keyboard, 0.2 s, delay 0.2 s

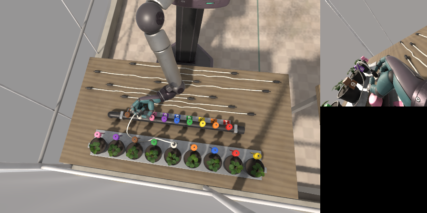R -159 837 227, -39 21 -90, -92 -13 37, 10, tips 19 30 106, 18 64 108, 7 44 72, -10 41 63, -21 39 56. Base. Camera 909, -7 95 32, 100 7 0

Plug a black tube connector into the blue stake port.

> d31 r12 w15 i5 q8 j2 ring 0 0 1 little 0 0 1
